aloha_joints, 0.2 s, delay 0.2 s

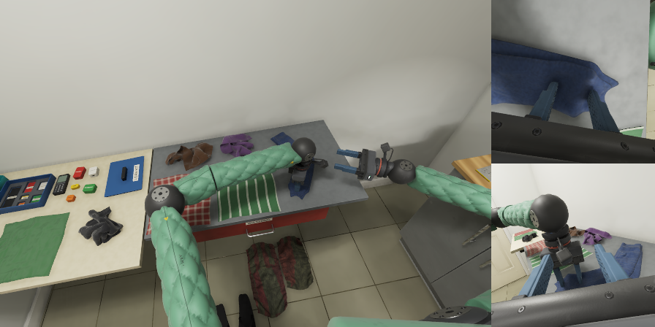R joints 16 82 -20 129 163 -12 99, 657 -309 929, 60 80 0, 80 -60 0, 64. L joints 92 12 -93 96 -89 87 -40, 700 -180 777, 0 0 -100, -82 57 0, 47. Torso joints 451. Base. Camera 145 148 1645, 64 -13 -75, -28 -96 -7
[1.599, 0.207, -1.619, 1.684, -1.558, 1.519, -0.705, 0.43, 0.272, 1.427, -0.343, 2.256, 2.836, -0.209, 1.720, 0.58, 0.451, 0.000, 0.000, 0.000]

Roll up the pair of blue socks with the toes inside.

[1.595, 0.206, -1.622, 1.680, -1.561, 1.516, -0.707, 0.36, 0.274, 1.426, -0.345, 2.255, 2.835, -0.210, 1.721, 0.58, 0.451, 0.000, 0.000, 0.000]
